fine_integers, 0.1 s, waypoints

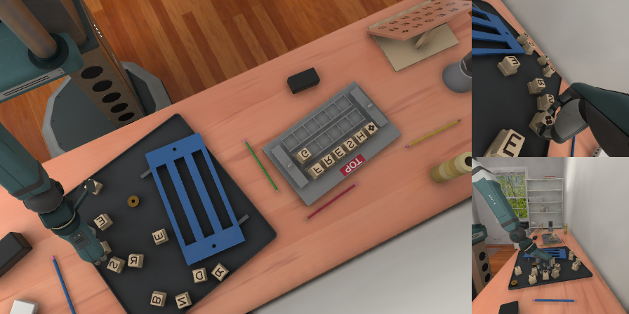R 54 593 795, 8 5 -100, -10 99 4, 13, tips 15 27 124, 15 65 125, 6 44 73. Base. Camera -245 768 1849, -10 -22 -97, -90 43 0
5440,59300,79454,-1557,30505,623,1271,1531,2679,12433,1529,6517,12538,623,4382,7331,0,0,0

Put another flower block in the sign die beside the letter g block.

5341,59140,86179,-1555,30504,629,969,1550,2874,12388,1535,6339,12502,619,4369,7301,46,0,-7
